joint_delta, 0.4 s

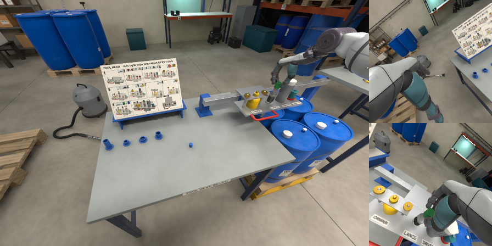R joints 127 78 -98 79 92 -54 -2, 759 -680 290, -1 0 -100, 100 4 -1, 25, tips 22 32 153, 34 78 154, 9 77 154. L joints 60 79 -3 109 76 -86 20, 636 544 434, 1 0 -100, -100 -1 -1, 119, tips 21 14 152, 30 -130 154, 6 -130 154. Torso joints 430. Base. Head -14 44. Camera 219 -20 647, 70 -18 -69, -24 -97 0

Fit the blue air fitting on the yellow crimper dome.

R515499519508491466511521t500493500i500513500m500514500 Lt500500500 B500500500
